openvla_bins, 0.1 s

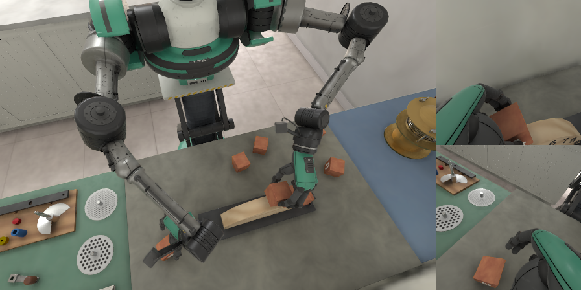R -135 273 602, -24 75 62, -48 -65 60, 77, tips 15 1 125, 23 93 125, 7 93 125, -10 40 66, -21 39 59. L 173 136 590, -42 64 65, -30 -77 56, 44, tips 15 -15 124, 24 -74 125, 6 -74 126, -10 -43 56, -22 -42 51. Base. Camera 759, -1 -51 -86

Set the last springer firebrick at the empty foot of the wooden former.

126 129 129 129 123 124 204 128 128 128 128 128 128 128 128 128 128 128 128 128 128 128 128 128 128 128 128 128 78 128 128 128 128 128 128 128 128 128 128 128 128 128 128 128 128 128 128
